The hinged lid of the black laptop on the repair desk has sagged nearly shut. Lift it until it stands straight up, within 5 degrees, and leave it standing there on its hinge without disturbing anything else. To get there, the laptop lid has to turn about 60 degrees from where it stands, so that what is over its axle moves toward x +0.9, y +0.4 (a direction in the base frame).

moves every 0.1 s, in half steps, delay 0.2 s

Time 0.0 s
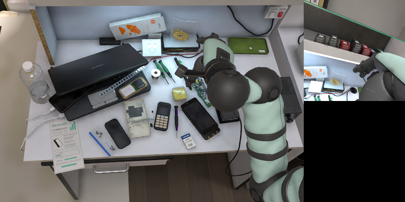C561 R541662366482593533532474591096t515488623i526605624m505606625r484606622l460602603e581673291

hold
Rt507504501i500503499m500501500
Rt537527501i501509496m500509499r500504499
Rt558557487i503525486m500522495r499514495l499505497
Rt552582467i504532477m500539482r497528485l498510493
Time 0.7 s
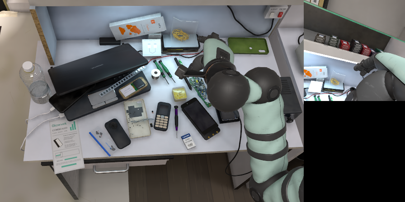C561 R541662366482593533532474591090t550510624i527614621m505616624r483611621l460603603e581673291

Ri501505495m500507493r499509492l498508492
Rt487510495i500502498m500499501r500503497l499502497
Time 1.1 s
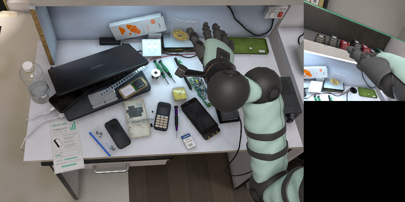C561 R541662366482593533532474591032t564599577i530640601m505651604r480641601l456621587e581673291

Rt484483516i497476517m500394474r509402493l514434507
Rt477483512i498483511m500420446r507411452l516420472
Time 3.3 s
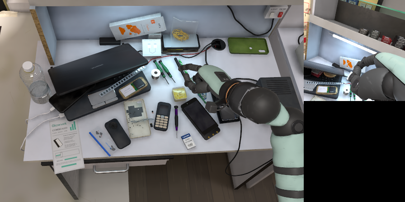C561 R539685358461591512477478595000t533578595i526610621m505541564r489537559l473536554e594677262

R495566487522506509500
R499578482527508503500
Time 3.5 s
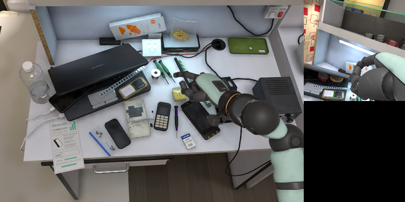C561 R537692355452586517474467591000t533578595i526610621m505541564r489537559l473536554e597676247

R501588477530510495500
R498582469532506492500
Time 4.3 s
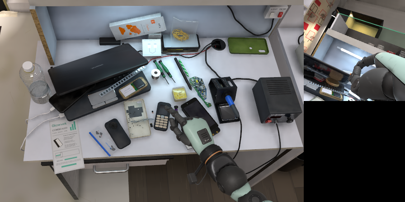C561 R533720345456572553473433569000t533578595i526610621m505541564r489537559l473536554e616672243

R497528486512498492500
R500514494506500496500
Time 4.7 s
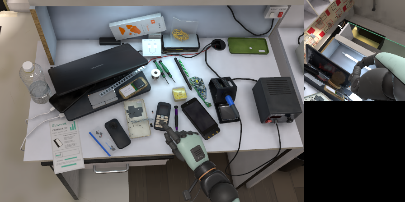C561 R532730341460566563466425556000t533578595i526610621m505541564r489537559l473536554e617673251

hold
B502503500
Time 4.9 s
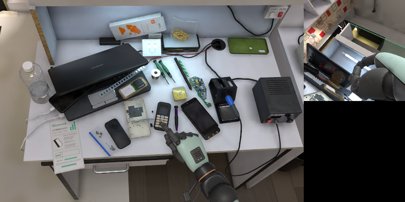C561 R532730341460565564466424556000t533578595i526610621m505541564r489537559l473536554e617674252

B509511500
B519522500
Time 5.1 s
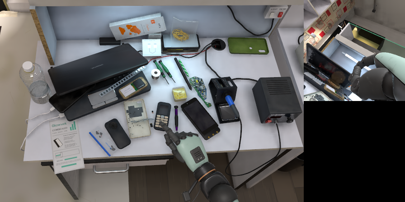C561 R532730341460565564466424556000t533578595i526610621m505541564r489537559l473536554e617674252

B527533500
B532540500
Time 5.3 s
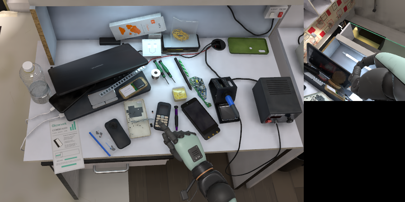C561 R529731343460566564466424556000t533578595i526610621m505541564r489537559l473536554e615673254

B534542500
B531538500
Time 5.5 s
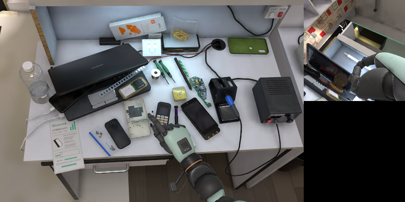C561 R521730349460565564466424556000t533578595i526610621m505541564r489537559l473536554e608674259

B525530500
B515519500
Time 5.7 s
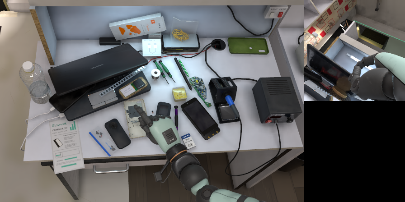C561 R510730356460565564466424556000t533578595i526610621m505541564r489537559l473536554e597674266

B505507500
hold
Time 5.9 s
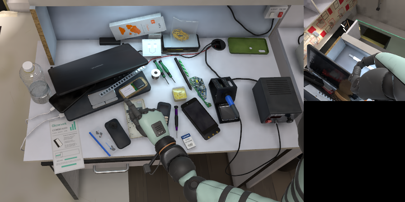C561 R503730361460565564466424556000t533578595i526610621m505541564r489537559l473536554e588674272

hold
hold
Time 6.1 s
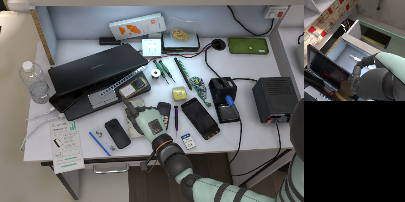C561 R503730361460565564466424556000t533578595i526610621m505541564r489537559l473536554e587674273

hold
hold
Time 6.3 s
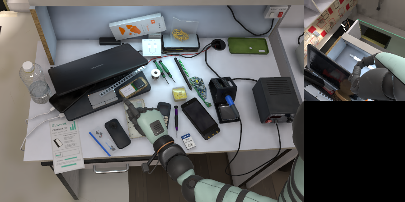C561 R503730361460565564466424556000t533578595i526610621m505541564r489537559l473536554e588673272

R487506514
R474514530
R462520545502500501500
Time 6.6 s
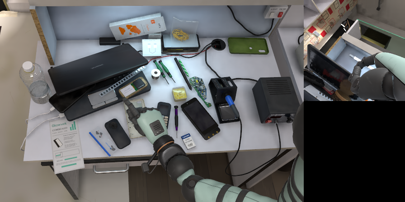C561 R503731361460566564466424556000t533578595i526610621m505541564r489537559l473536554e586674273

R459526550
R460530555
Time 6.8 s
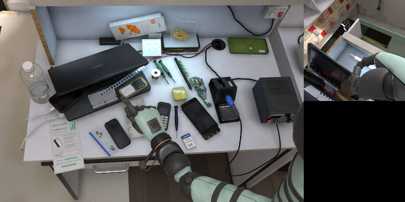C561 R500732364460565564466424556000t533578595i526610621m505541564r489537559l473536554e584675273

R461530555
R466530549500500500500
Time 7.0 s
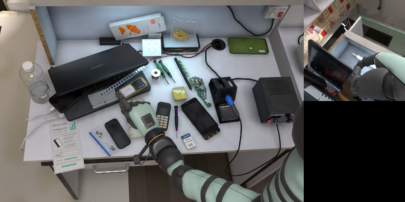C561 R496735370460565565466424555000t533578595i526610621m505541564r489537559l473536554e576676277

R472526540
R481518529500500500500
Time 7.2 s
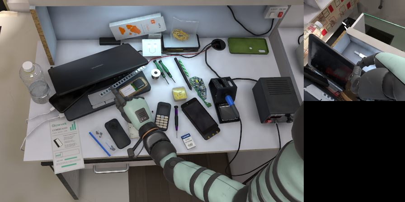C561 R491738376460565565466424555000t533578595i526610621m505541564r489537559l473536554e569677282

R489508521
R491500516
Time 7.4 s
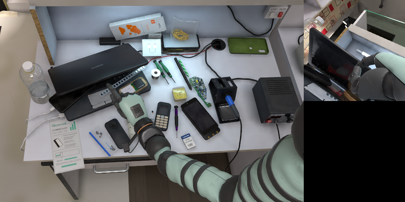C561 R488741380460564565466423555000t533578595i526610621m505541564r489537559l473536554e563678287

R492492514
R493486512
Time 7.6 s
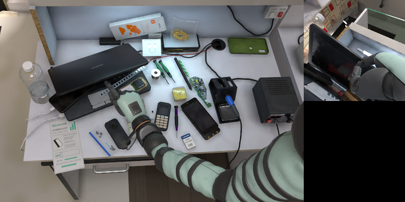C561 R487742383460564565466423555000t533578595i526610621m505541564r489537559l473536554e560677290

R496482509
R495480511
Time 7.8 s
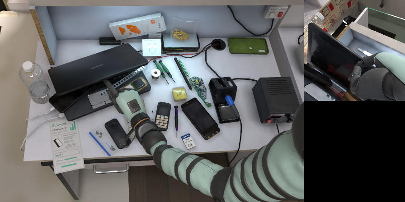C561 R486742385459564565466423555000t533578595i526610621m505541564r489537559l473536554e559677291

R493472517502500501500
R488464523504500502500
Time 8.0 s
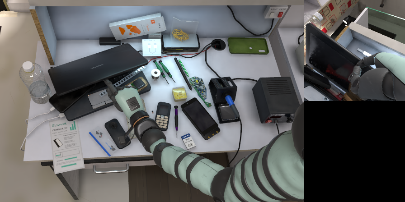C561 R485740385460565565466424555000t533578595i526608622m505541564r489537559l473536554e560677291

R485458531
R482454538501500503500
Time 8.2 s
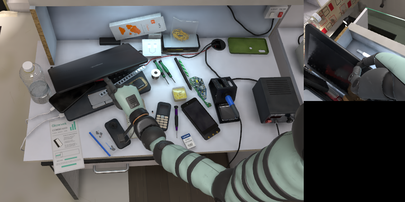C561 R484737387460564565466423554000t533578595i526606623m505541564r489537559l473536554e560677290

R480452543i501506498
R476454546504500502500
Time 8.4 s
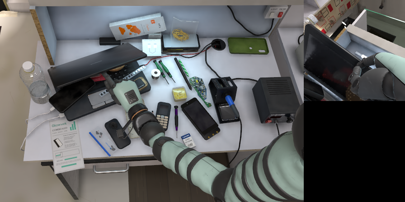C561 R483733390459564566466423554000t533578595i526605623m505541564r489537559l473536554e560677291

R475458548i501507497
R474462552501500503500
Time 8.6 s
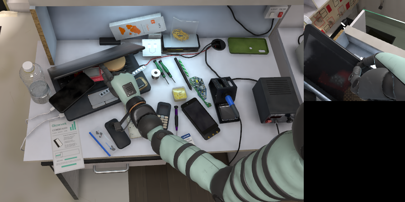C561 R481728394459563566467422553000t533578595i526605623m505541564r489537559l473536554e559677292

R473464554501500503500i501508497
R472470556504500502500i501509496
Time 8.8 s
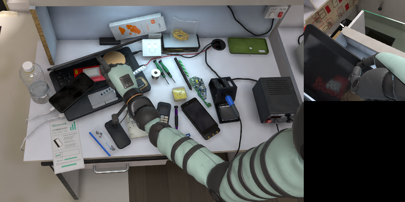C561 R479724399459562567467422552000t533578595i526606623m505541564r489537559l473536554e557677295

R473476554i501510496
R474480552i501509496
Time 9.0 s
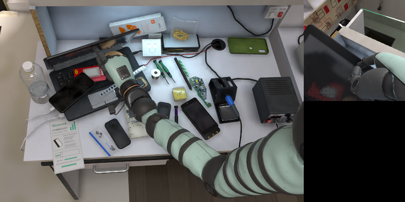C561 R476720405458561567467421552000t533578595i526606622m505541564r489537559l473536554e554676299

R475484550501500503500
R480490543
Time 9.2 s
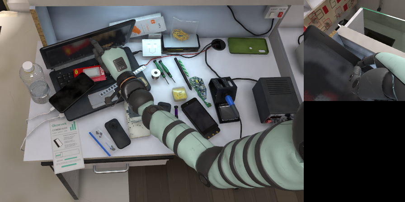C561 R473717411458560568468420551000t533578595i526609621m505541564r489537559l473536554e551675304

R483494536502502501500i501505498
R486496529i501505498
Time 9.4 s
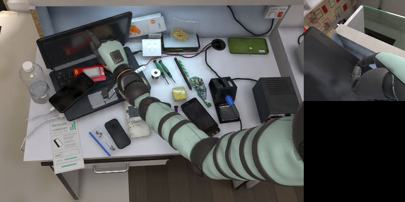C561 R470715417457559568469419550000t533578595i527612620m505541564r489537559l473536554e546672311

R488498523
R494498515
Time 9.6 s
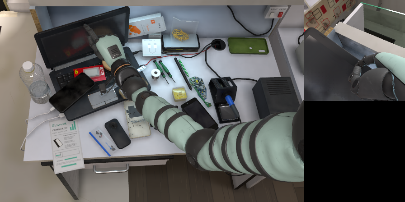C561 R468715420457559569469419550000t533578595i527613619m505541564r489537559l473536554e545672313

Ri500502499
hold
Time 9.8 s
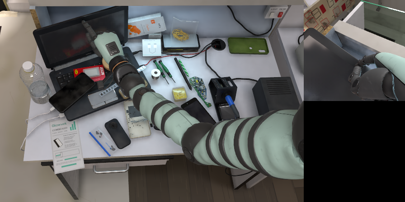C561 R467715423457558569469419550000t533578595i527615619m505541564r489537559l473536554e542670316

Ri500498501
R501500498i500497502
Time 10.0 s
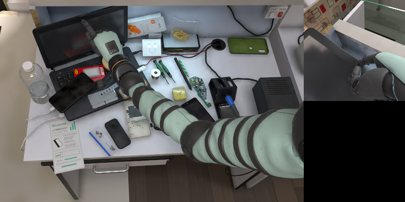C561 R467715423457559569469419550000t533578595i527616619m505541564r489537559l473536554e542670316

R509498484498500499500
R520496467i500496502
R534496445496500498500
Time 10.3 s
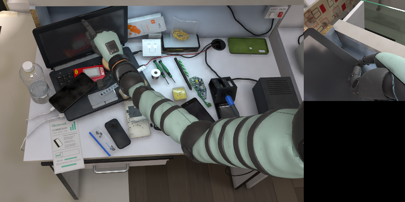C561 R467714423457559569469419550000t533578595i527615619m505541564r489537559l473536554e542670316

R541490433494500498500
R548488423495500496500i500499500
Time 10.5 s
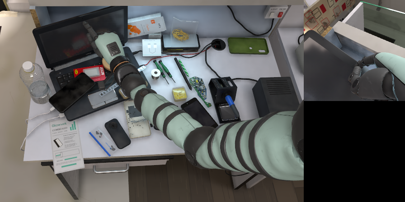C561 R469714420458559569469419550000t533578595i527613621m505541564r489537559l473536554e546672311

R551486420495500496500
R547488424494500498500
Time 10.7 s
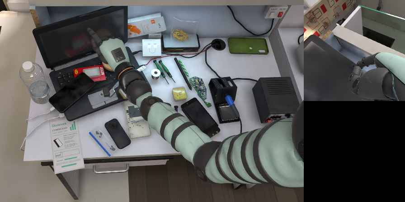C561 R474713412458561567468421552000t533578595i527611621m505541564r489537559l473536554e552675303

R541488435494498498500
R531490452
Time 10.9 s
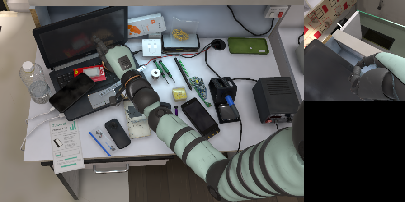C561 R481711401460564565466423554000t533578595i526610621m505541564r489537559l473536554e562678289

R523496466498500499500
R509498484
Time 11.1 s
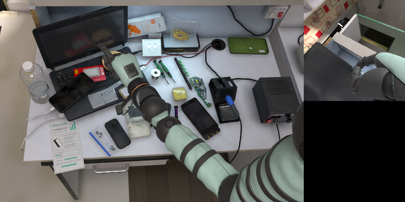C561 R484710395460565564465424555000t533578595i526610621m505541564r489537559l473536554e565678285

hold
hold
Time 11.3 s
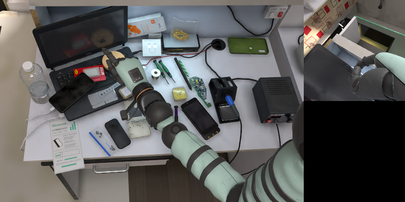C561 R487710391460566564465425556000t533578595i526610621m505541564r489537559l473536554e568677282

R500500500
hold
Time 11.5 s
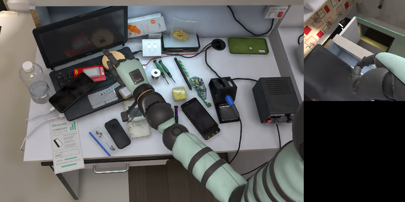C561 R487709391460566564465425556000t533578595i526610621m505541564r489537559l473536554e568677281

hold
hold
